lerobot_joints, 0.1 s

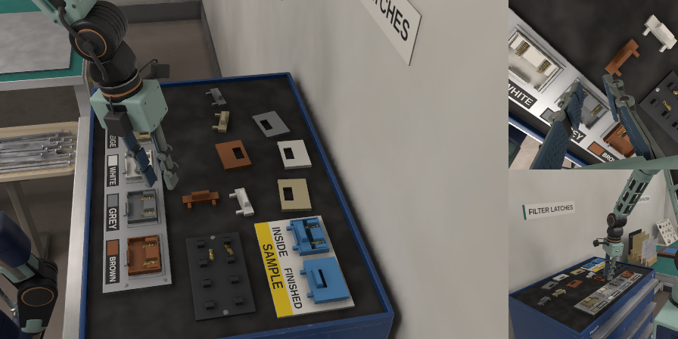R joints 15 14 -1 128 3 26 -79, 437 -115 60, 21 -4 -98, 85 -49 20, 32. Torso joints 433. Camera 454 -837 716, 15 73 -67, 98 -18 2
{"j1.pos": 15.4, "j2.pos": 14.2, "j3.pos": -1.1, "j4.pos": 127.8, "j5.pos": 3.0, "j6.pos": 26.0, "j7.pos": -79.1, "grip.pos": 23, "t1.pos": 433.1}

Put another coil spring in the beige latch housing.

{"j1.pos": 15.1, "j2.pos": 16.9, "j3.pos": -3.8, "j4.pos": 123.5, "j5.pos": 3.6, "j6.pos": 28.6, "j7.pos": -72.7, "grip.pos": 23, "t1.pos": 433.1}
